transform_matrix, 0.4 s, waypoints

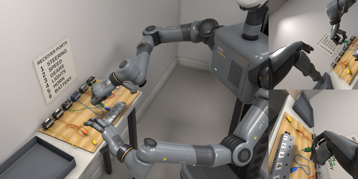R 675 -190 91, 23 -39 -89, 97 20 16, 0, tips 18 39 108, 24 52 110, 6 45 65, -13 42 58. L 741 67 151, 54 -68 -50, -3 58 -82, 96, tips 17 13 122, 29 -106 123, 6 -107 125, -18 -107 121. Camera 842 789 929, -26 -74 -62, -93 37 -5
right matrix: -0.111 0.967 0.229 0.675 0.899 0.196 -0.391 -0.190 -0.423 0.162 -0.891 0.091; gripper: 0.000; thumb: 0.018 0.039 0.108; index: 0.024 0.052 0.110; middle: 0.006 0.045 0.065; ring: -0.013 0.042 0.058
left matrix: -0.844 -0.032 0.536 0.741 -0.454 0.575 -0.681 0.067 -0.287 -0.817 -0.500 0.151; gripper: 0.096; thumb: 0.017 0.013 0.122; index: 0.029 -0.106 0.123; middle: 0.006 -0.107 0.125; ring: -0.018 -0.107 0.121

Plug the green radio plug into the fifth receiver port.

right matrix: 0.018 0.941 0.338 0.643 0.776 0.200 -0.598 -0.195 -0.630 0.273 -0.727 0.104; thumb: 0.019 0.046 0.104; index: 0.024 0.045 0.106; middle: 0.006 0.045 0.064; ring: -0.013 0.043 0.056
left matrix: -0.844 -0.031 0.536 0.741 -0.454 0.576 -0.680 0.067 -0.287 -0.817 -0.500 0.151
